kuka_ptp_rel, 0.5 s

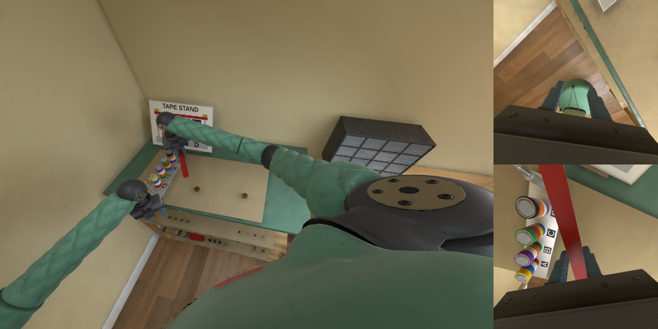R joints 50 18 -53 85 48 -104 56, 841 -37 970, 0 0 -100, -14 -99 0, 28. L joints 33 42 -58 120 50 -99 63, 582 157 913, 0 0 -100, 0 -100 0, 46. Torso joints 863. Base. Camera 133 -36 1618, 56 -32 -77, -50 -87 1

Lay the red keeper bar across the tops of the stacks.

R: PTP_REL {A1 1.82, A2 -8.35, A3 1.95, A4 -6.57, A5 -4.22, A6 -1.93, A7 19.67}
R: GRIP(17.4)
L: PTP_REL {A1 0.03, A2 -0.07, A3 -0.04, A4 0.02, A5 -0.04, A6 -0.08, A7 0.07}
